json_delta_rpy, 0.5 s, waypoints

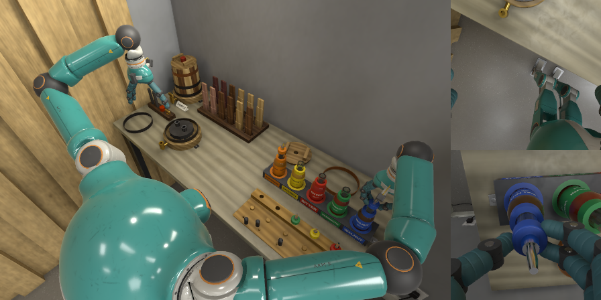R 574 -376 999, 1 5 -100, 1 100 5, 20, tips 0 -17 143, 12 21 145, -12 19 145. L 304 399 1172, 0 -1 -100, 42 -91 1, 126, tips 0 75 145, 12 -74 147, -12 -74 147. Base. Camera -46 -370 1726, 47 51 -72, 70 -72 -5

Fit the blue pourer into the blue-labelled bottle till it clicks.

{"right": {"position": {"x": -0.1, "y": -0.3, "z": 2.1}, "rotation": {"roll": -0.6, "pitch": 0.9, "yaw": 0.0}, "grip": 0.04, "thumb": {"thumb_x": 0.0, "thumb_y": 31.6, "thumb_z": -18.6}, "index": {"index_x": 0.0, "index_y": -26.3, "index_z": -10.6}, "middle": {"middle_x": 0.0, "middle_y": -26.7, "middle_z": -11.7}}, "left": {"position": {"x": 1.8, "y": -0.9, "z": 0.9}}}
